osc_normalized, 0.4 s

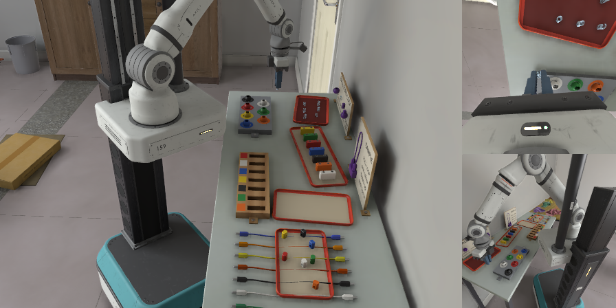R -11 557 81, 1 0 -100, 88 -47 1, 8. Base. Camera 1222 -523 846, -68 47 -56, 57 82 0

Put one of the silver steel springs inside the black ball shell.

[-0.265, -0.504, -0.014, 0.000, 0.000, 0.000, 0.86, 0.000, 0.000, 0.000]
